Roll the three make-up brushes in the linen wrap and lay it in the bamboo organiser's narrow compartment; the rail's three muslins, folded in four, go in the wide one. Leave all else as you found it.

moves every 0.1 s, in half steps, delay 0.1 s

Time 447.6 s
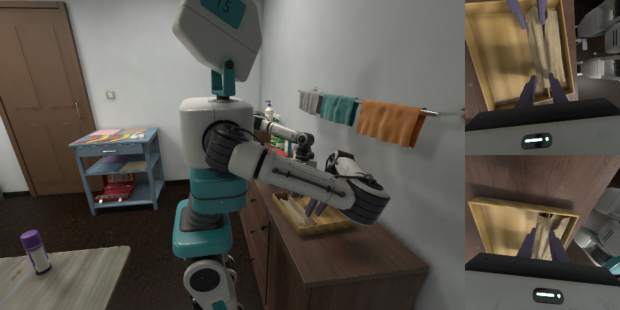C520 R581637432473594520406479474043e571566350 L574637465479594474404475486043e536564534

R501512494497494528500 L498512500495506528500
R497518494495494526500 L496518500497506526500
R496518496495494524500 L496518500497506524500
R496516496498496516500 L494516497498504516500
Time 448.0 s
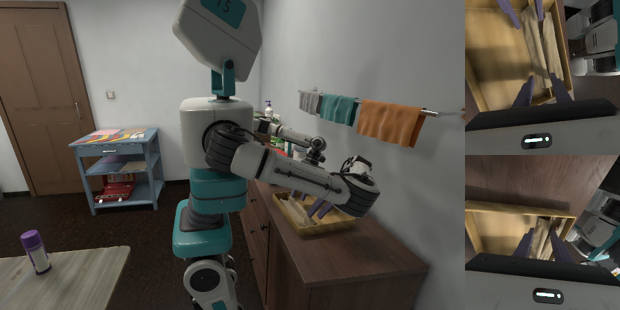C520 R581639430452586516414458471044e571569360 L574639465458587473411454492044e542567524

R496512498499498506503 L494512497499502506503
R496506498 L496506500
hold
R500502500
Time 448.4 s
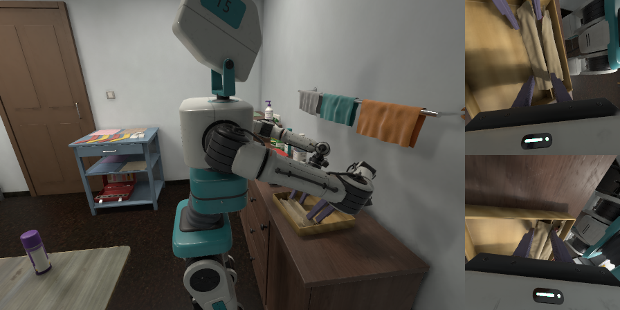C520 R580641430448584515417453470044e571570361 L573641465453584473414450494047e543569523

hold
hold
hold
R492496499500500500511 L494496499500500500511
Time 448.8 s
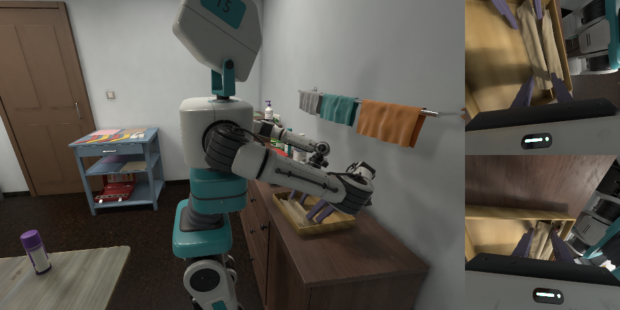C520 R580641430448584515417454470047e571570361 L573641465453584473414450493047e543569523

R486494496 L486494496
R486496496 L486496496
R486500498 L486500496
R484500498 L484502498
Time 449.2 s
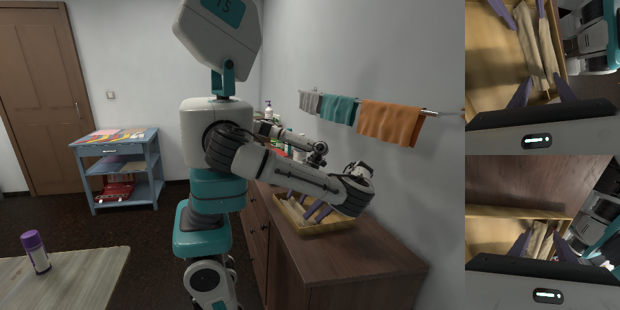C520 R577641429448584515417454470058e570571359 L570641464454584473414450494058e541568525

R482500496 L482500498
R484496496 L484496496
R490492497 L488492497
R496486498 L494486499
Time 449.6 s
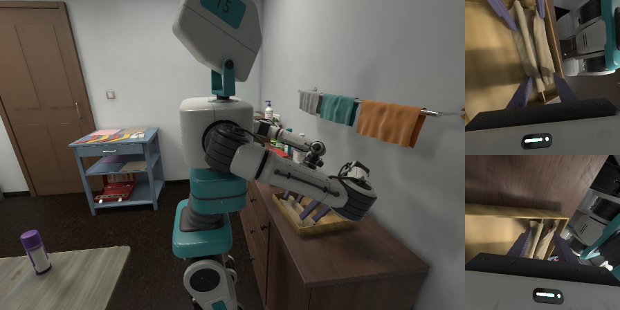C520 R574640429448584515417454470058e570571356 L567640464453584473414450493058e540569527

R496480500 L498480500
R496478500500500496500 L498480500500500498500
R496480500501502492500 L496480500501498494500
R492484499501502490500 L492482499501496490500
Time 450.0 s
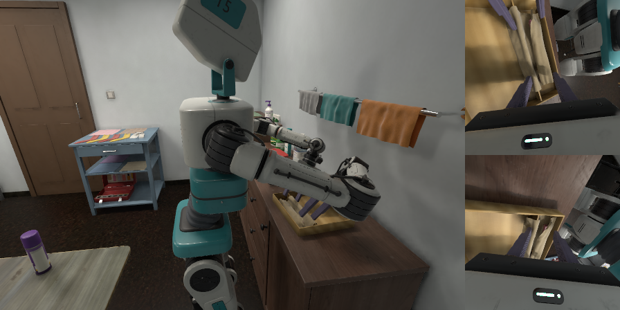C520 R573635428451586515415457470058e570569353 L566636464456585473412452493058e539567530

R490486497501502488500 L490486497501498488500e485482526
R488492497501504488500 L486492496502498486500
R486498496501504490500 L484498496501496488500
R490500499501502494500 L490500499501498494500
